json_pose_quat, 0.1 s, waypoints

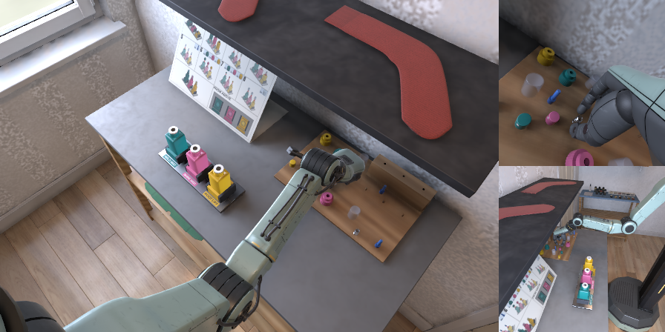R 724 206 31, 6 0 -100, 99 10 6, 9, tips 20 36 149, 21 76 151, 8 52 90, -13 48 80. Base. Camera 237 -91 888, 30 46 -83, 83 -56 -1
{"arm": {"position": [0.724, 0.206, 0.031], "rotation": [0.019, 0.671, 0.741, 0.020], "gripper": 0.009, "thumb": [0.020, 0.036, 0.149], "index": [0.021, 0.076, 0.151], "middle": [0.008, 0.052, 0.090], "ring": [-0.013, 0.048, 0.080]}, "base": [0.000, 0.000, 0.000]}

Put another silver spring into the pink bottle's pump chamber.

{"arm": {"position": [0.724, 0.206, 0.032], "rotation": [0.022, 0.671, 0.741, 0.017], "gripper": 0.000, "thumb": [0.020, 0.043, 0.149], "index": [0.022, 0.068, 0.151], "ring": [-0.013, 0.049, 0.079]}}
